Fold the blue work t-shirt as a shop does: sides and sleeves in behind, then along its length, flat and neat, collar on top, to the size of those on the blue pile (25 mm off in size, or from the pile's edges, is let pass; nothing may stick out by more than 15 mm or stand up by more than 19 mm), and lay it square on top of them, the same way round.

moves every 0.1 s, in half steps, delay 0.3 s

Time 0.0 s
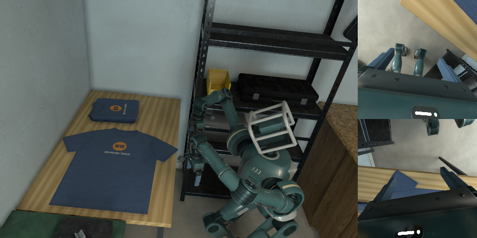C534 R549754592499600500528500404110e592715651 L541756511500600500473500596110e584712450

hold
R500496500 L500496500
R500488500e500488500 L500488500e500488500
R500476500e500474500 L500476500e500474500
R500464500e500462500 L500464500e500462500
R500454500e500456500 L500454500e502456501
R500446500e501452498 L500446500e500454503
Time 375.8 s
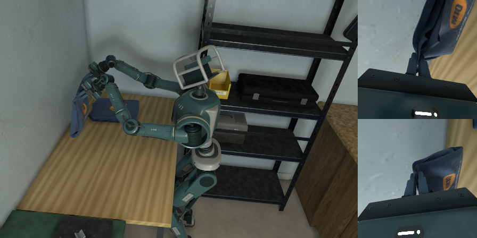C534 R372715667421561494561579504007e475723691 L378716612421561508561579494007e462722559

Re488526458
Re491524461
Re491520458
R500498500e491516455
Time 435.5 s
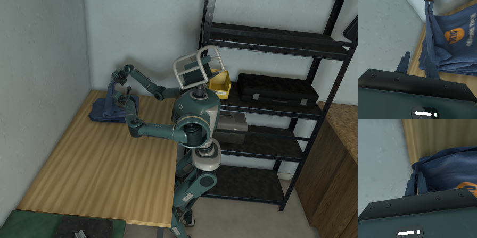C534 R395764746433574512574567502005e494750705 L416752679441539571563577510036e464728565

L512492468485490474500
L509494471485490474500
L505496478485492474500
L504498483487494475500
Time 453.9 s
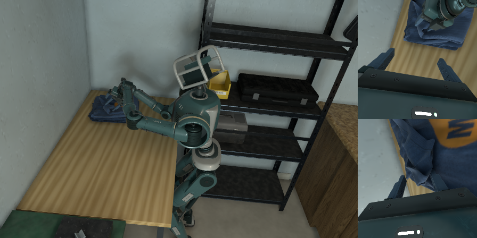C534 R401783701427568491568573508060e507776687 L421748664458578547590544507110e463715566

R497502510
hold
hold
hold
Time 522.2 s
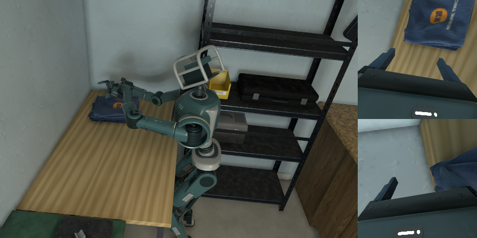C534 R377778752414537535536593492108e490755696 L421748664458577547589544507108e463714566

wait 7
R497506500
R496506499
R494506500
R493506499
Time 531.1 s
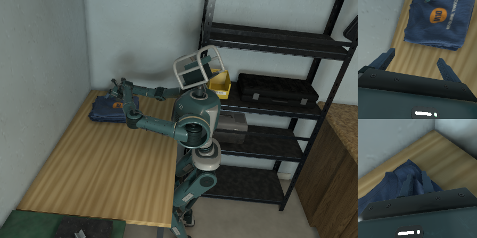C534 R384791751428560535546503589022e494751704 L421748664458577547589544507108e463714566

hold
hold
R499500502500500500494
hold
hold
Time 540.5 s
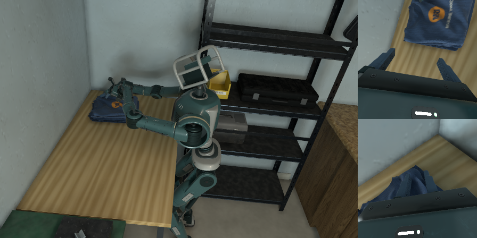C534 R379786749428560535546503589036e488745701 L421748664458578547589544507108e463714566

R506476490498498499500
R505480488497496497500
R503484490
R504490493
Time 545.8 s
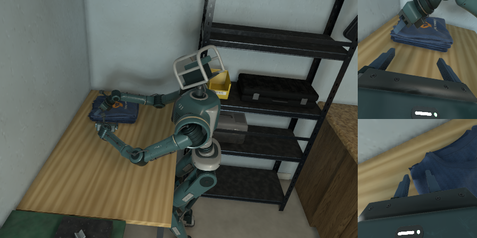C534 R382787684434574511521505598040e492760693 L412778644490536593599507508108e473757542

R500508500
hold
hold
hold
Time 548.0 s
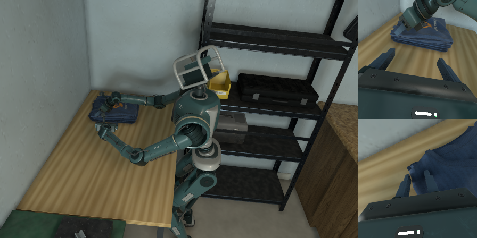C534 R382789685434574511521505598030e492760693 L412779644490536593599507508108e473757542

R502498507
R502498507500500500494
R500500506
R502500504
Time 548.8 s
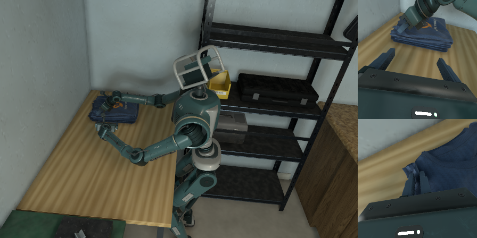C534 R383789688434574511521505598014e493760694 L412779644490536593599507508108e473757542

hold
hold
hold
R499500502500500500497
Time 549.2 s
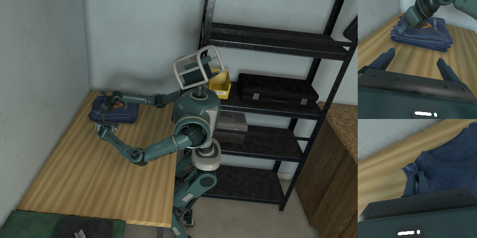C534 R383789688434574511521505598010e493760694 L412779644490536593599507508108e473757542

hold
hold
hold
hold
hold
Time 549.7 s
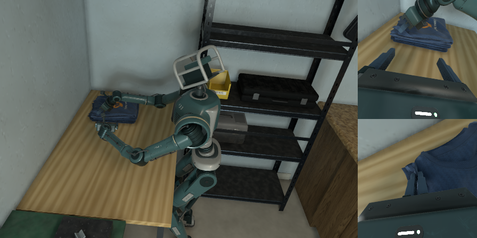C534 R383789688434574511521505598005e493760694 L412779644490536593599507508108e473757542

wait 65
R497500500
R494500500
R493498499
R492498501
R492500501
R492500501
R490500502
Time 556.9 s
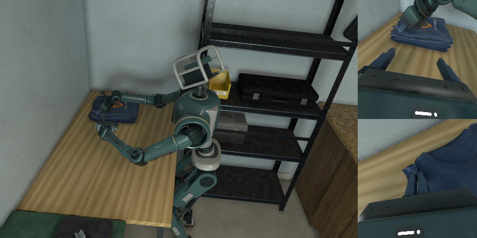C534 R382789688434574511521505598005e492759694 L412779644490536593599507508108e473757542

R490498502
R490498502
R492498501
R492500501
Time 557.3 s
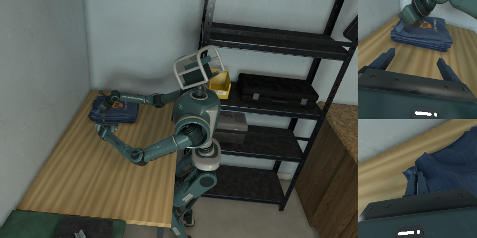C534 R379789689434574511521505598005e490758693 L412779644490536593599507508108e473757542

R494500500
hold
R499500502
R499500502
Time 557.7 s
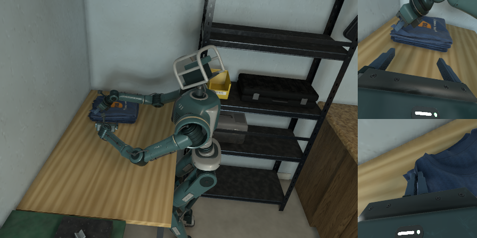C534 R378788689434574511521505598005e489757692 L412779644490536593599507508108e473757542

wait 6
R500502497500500500505
R500504494500500500513
R498504493
R497502492500500500513
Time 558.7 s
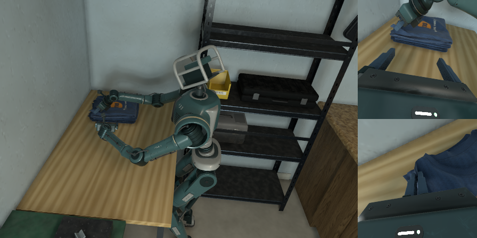C534 R378788689434574511521505598005e489757692 L412779644490536593599507508108e473757542

R498498490
R498498490500500500509
R498500490
R498500490500500500509
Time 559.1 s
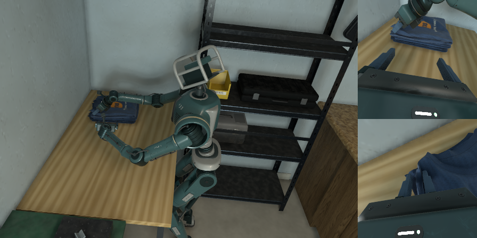C534 R377789687434574511521505598027e488757691 L412779644490536593599507508108e473757542

R498500490
R498500490500500500504
R499500492
R500500494
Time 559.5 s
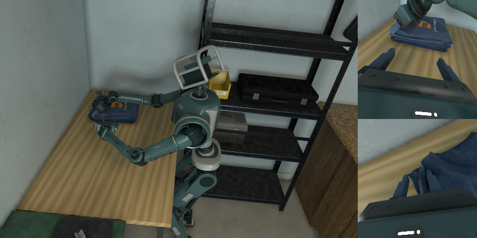C534 R377789685434574511521505598044e488757690 L412779644490536593599507508108e473757542

hold
hold
hold
hold
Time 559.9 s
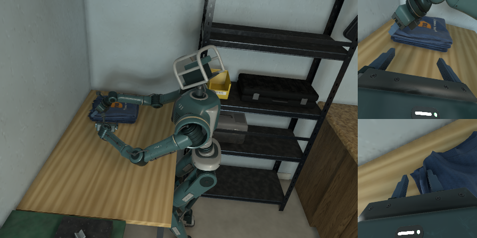C534 R377789684434574511521505598048e487757689 L412779644490536593599507508108e473757542

R498498499
R498496499
R500490497
R501488498
R501484498
R501482498
R501480496
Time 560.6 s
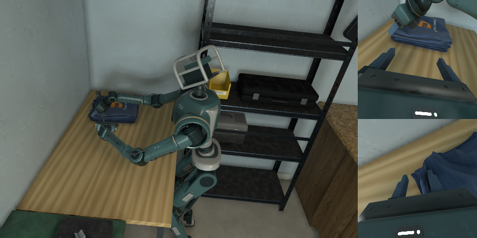C534 R377787683434574511521505598048e487757689 L412779644490536593599507508108e473757542

R501482496
R501484496e497500495
R500486497
R500490497
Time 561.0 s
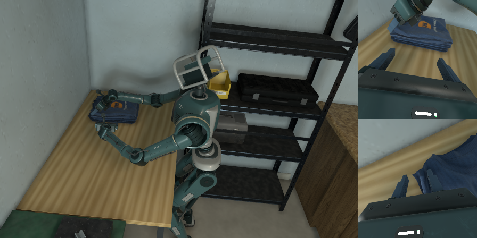C534 R377783683434574511521505598048e487756690 L412779644490536593599507508108e473757542

R500492500
hold
hold
hold
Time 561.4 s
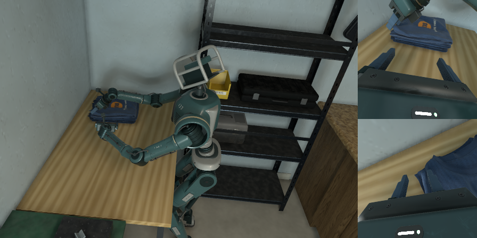C534 R377781682434574511521505598048e487756689 L412779644490536593599507508108e473757542

R499502502
R497502503
R496502505
R496504505
R495506506
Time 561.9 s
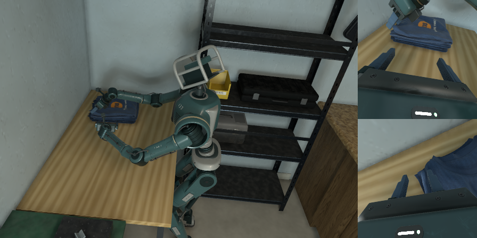C534 R377781683434574511521505598048e486756689 L412779644490536593599507508108e473757542

R492508506
R489510507500498503500
R490512505
R495514503502498501500
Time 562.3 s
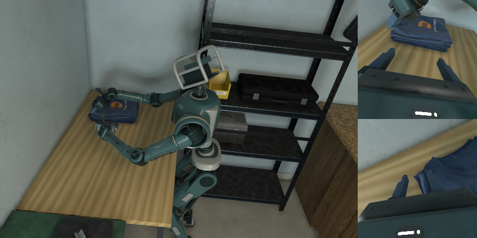C534 R376782684434574511521505598048e486755689 L412779644490536593599507508108e473757542

R496512499502498501500
R497512495500496503500
R499512492
R499510489500498503500
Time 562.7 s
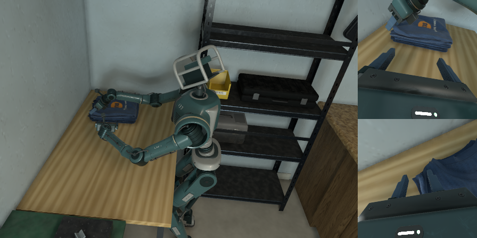C534 R374784684433573510520504598048e486755688 L412779644490536593599507508108e473757542

R498508487
R499508486500500503500
R499506486500500503500
R499506486
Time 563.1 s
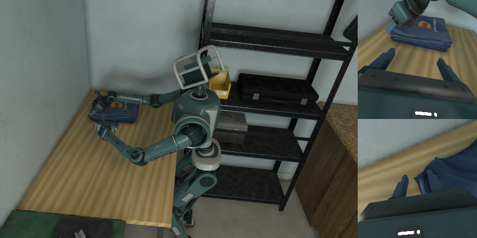C534 R374787682431572509518505598048e486756687 L412779644490536593599507508108e473757542

R500506487
R500508487
R500508487
R501508490
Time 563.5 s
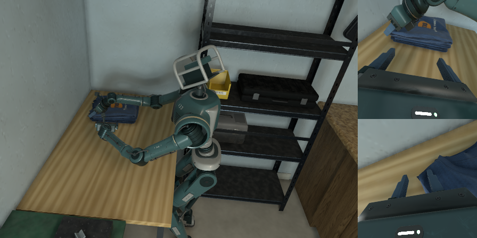C534 R374788679430571509518505598048e486758686 L412779644490536593599507508108e473757542

R501508493
R501506496
R501504496
hold
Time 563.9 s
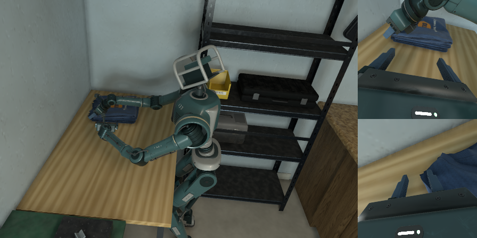C534 R374789677430571509518505598048e486758685 L412779644490536593599507508108e473757542

hold
R500502500499500502500
hold
hold
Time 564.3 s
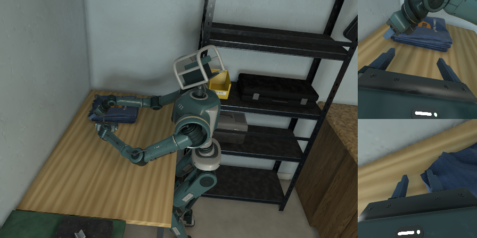C534 R374790677430571509518505598048e486759685 L412779644490536593599507508108e473757542

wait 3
R499502502
R499504502
R500506500
R500508500
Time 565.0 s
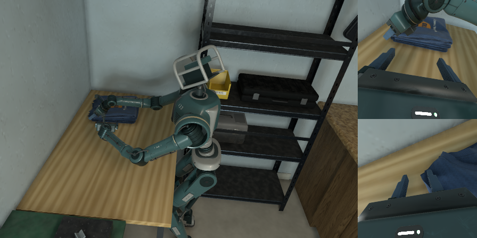C534 R374790677430571509518505598048e487759685 L412779644490536593599507508108e473757542

R500508500
R500508500 L500502500
hold
R500508500
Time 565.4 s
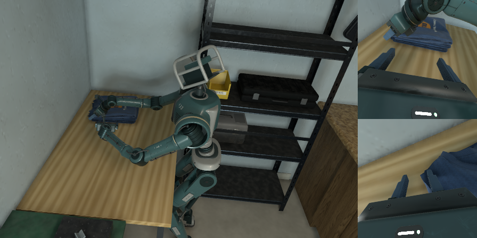C534 R374791677429570509518505598048e487759685 L412778644490536593599507508108e473757542

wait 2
R500506500
R500502500
R500496500
R500490500
R500484500500500500500
R500480500
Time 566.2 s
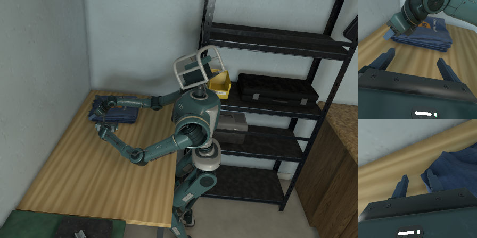C534 R374791677430570509518505598048e487759685 L412779644490536593599507508108e473757542

R500478500
R500476503
R502478504
R502480504
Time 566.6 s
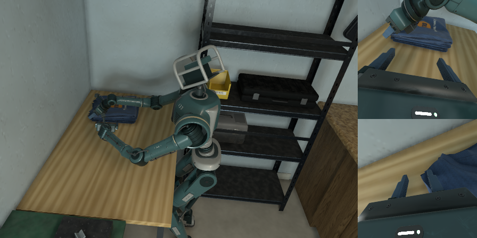C534 R374787677430571509518505598048e486758686 L412779644490536593599507508108e473757542

R502482501
R502484501
R502488501
R500492503
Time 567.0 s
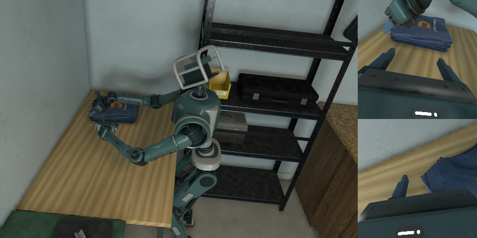C534 R374783677430570509518505598048e486757687 L412779644490536593599507508108e473757542

hold
R500498500
hold
hold
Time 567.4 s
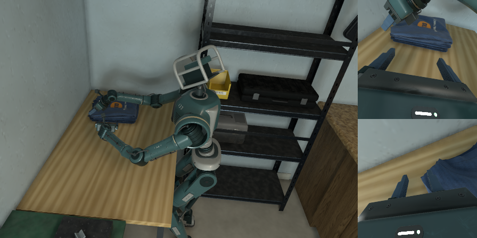C534 R375781678430570509518505598048e486756688 L412779644490536593599507508108e473757542

R501502498
R502502494500498500500
R505502488501496498500
R506502484501496498500
R506502481503496500500
R505504478502494501500
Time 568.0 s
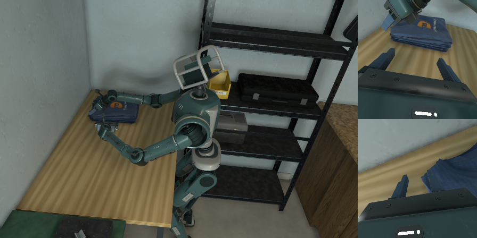C534 R375781677430570509517505598048e486757688 L412779644490536593599507508108e473757542

R507506477502494501500
R508510478501494498500
R508516481501494498500
R509520487500494500500
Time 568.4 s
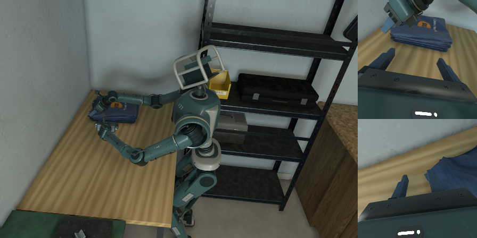C534 R376781673429570507513504599048e487758687 L412779644490536593599507508108e473757542

R508524491500496500500
R505524494500498500500e508514494
R503524497500498500500e507514492
R501522498
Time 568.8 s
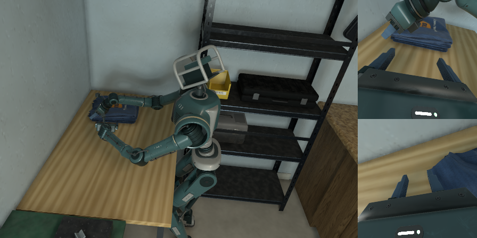C534 R378785669429571505509503600048e489760687 L412779644490536593599507508108e473757542

R502520501
R500518503
R500514503
R499510502
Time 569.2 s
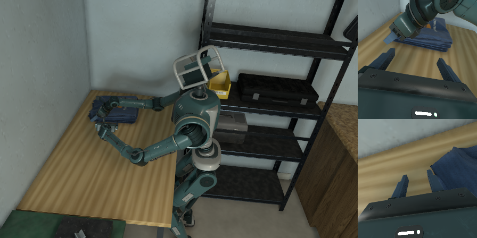C534 R379790669429571504508503600048e490762686 L412779644490536593599507508108e473757542

hold
R500500500
hold
hold
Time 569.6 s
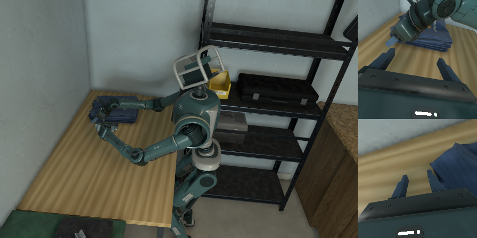C534 R379792669429571504508503600048e490763686 L412779644490536593599507508108e473757542

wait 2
R499500502
R500500503
R499500504
R499500507
R498500509
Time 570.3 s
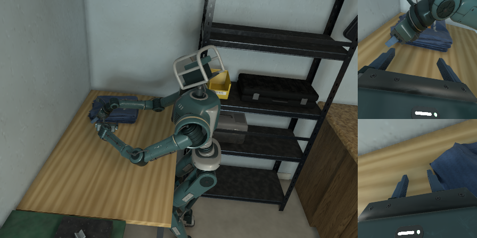C534 R379792669429571504508503600048e490763686 L412779644490536593599507508108e473757542

R498500509
R499498507
R499498507
R499500507
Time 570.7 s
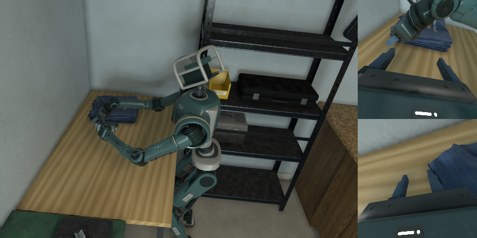C534 R378792671429571504508503600048e490762687 L412779644490536593599507508108e473757542

R499500507
R498500506
R499500504
hold
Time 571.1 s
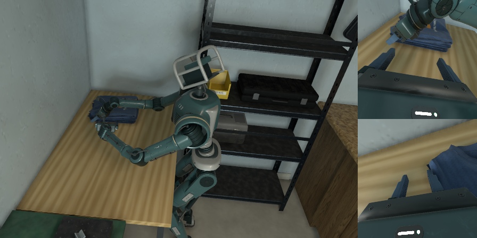C534 R378792672429571504508503600048e490762687 L412779644490536593599507508108e473757542

hold
R500500497
R501498493
R499496489
R500494487
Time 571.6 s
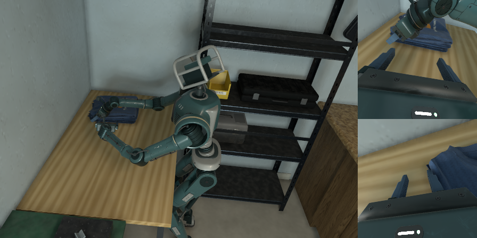C534 R378792673429571504508503600048e490762687 L412779644490536593599507508108e473757542

R501486490
R502480494
R501476498500502500500
R501476498
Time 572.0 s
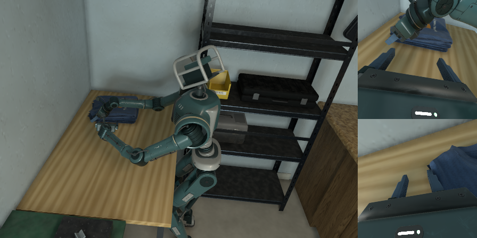C534 R378790670429571504508503600048e490762687 L412779644490536593599507508108e473757542

R500476500500502500500
R502476501500504500500
R502476501
R500478503
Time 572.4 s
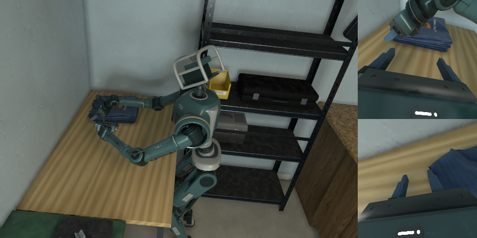C534 R378785670429571505509503600048e489760687 L412779644490536593599507508108e473757542

R502480504
R502482504500502500500
R500486503
R499492502
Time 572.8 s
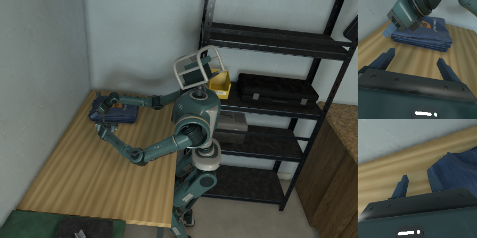C534 R379781671429571506511503599048e488759688 L412779644490536593599507508108e473757542

hold
hold
hold
R502498507
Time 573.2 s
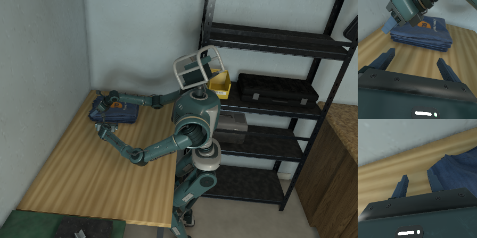C534 R379779671429571506512503599048e488758688 L412779644490536593599507508108e473757542

R504494511498502499503
R506490518497504497500
R506488521496504499504
R509486526496504499500
R512486529496506499504
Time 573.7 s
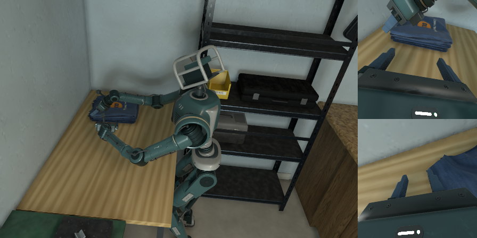C534 R379778673430571507513503599051e488758690 L412779644490536593599507508108e473757542

R511482533494508498500
R510482535494506498503
R511480533494506498500
R511482533494506498503e505498510
